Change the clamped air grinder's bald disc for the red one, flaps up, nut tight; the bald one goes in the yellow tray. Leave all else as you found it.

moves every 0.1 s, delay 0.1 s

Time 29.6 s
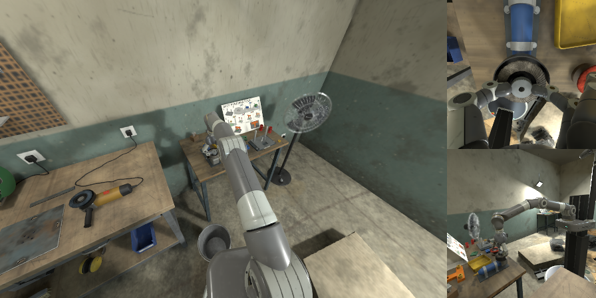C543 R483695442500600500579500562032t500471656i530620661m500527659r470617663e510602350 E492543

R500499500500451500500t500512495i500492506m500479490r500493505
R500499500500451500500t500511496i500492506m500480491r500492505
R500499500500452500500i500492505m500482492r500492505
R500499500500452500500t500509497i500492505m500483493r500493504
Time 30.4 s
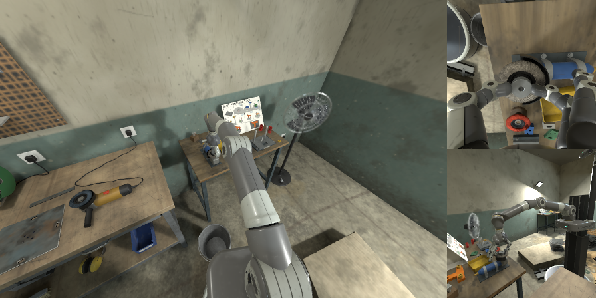C543 R483694442500600500443500582033t500471657i530602673m500527660r470600674e514602351 E492543

R500499500500452500500i500496502m500488495r500497501
R500500500500452500500i500496501
R500500500500451500500i500498500r500498500
R500499499500451500500i500498501r500498501
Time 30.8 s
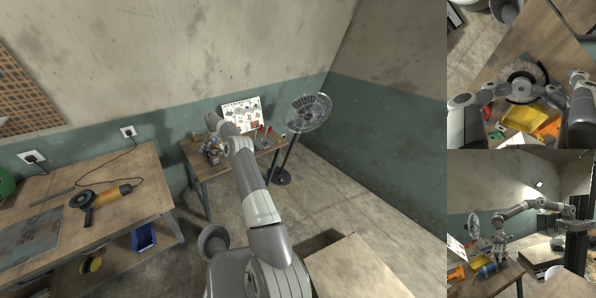C543 R483694442500600500402500521033t500471657i530596676m500527660r470597675e516603352 E492543

R500500499500451500500
R500500500500451500500
R500499500500451500500t500505498m500490496
R500500500500451500500t500502500m500496499e508502501
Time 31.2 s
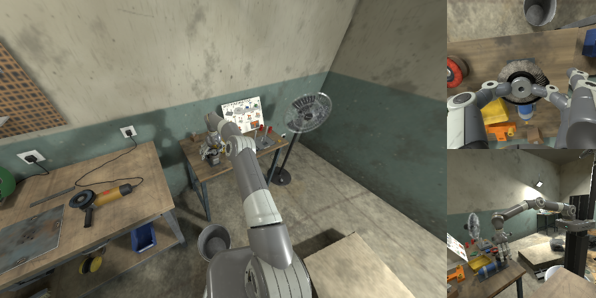C543 R483694442500600500415500448033t500471657i530596676m500527660r470595676e518604352 E492543

R500500499500454500500t500499500i500501499m500501500r500501499e512503502
R500500500500471500500t500498500m500502500
R500500500500490500500t500497500m500503500
Rt500496500m500504500
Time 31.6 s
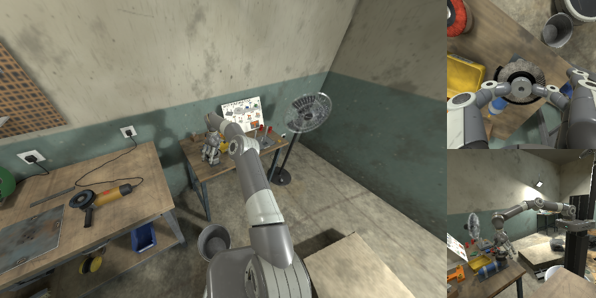C543 R483694442500600500454500411037t500469657i530596676m500529660r470595676e520605353 E491543

Rt500494500i500514493m500505500r500513493
Ri500517490r500520488
Rt500498501i500516490r500518490
R500500500500502500500i500514490r500514491
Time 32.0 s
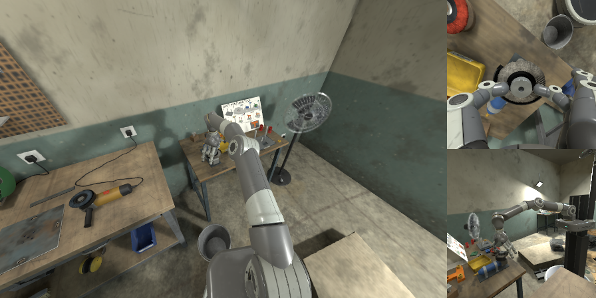C543 R483694442500600500454500411047t500464657i530609669m500534660r470609668e521605353 E492543

R500500500500519500500i500512491r500510492
R500500500500538500500i500510492r500508493
R500500500500547500500
R500500500500549500500
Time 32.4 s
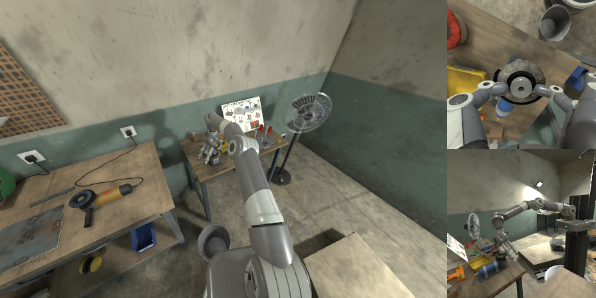C543 R483694442500600500424500435047t500464658i530623659m500534660r470622659e519604353 E492543

R501500500500549500500r500502499
R500499500500549500500
R500499499500549500500
R500500499500548500500
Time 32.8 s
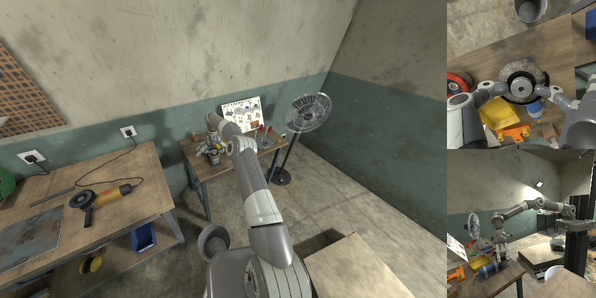C543 R483694442500600500400500506047t500464658i530624657m500534660r470625657e517603352 E492543

R500500500500548500500
R500500501500548500500
R500499500500549500500
R500500499500549500500
